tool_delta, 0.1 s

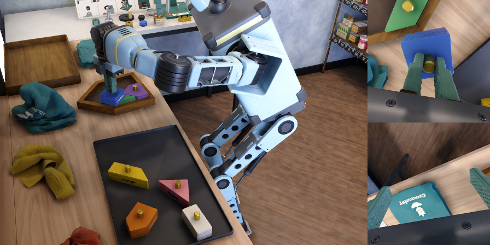R -110 647 1680, 0 100 0, 17 0 -99, 110. L -254 767 1204, 0 100 0, 72 0 -70, 16. Base. Camera 909, 0 61 79, 100 -1 0

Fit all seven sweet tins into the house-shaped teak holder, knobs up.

R500500500500500500500 L507439500500500497496 B500500500
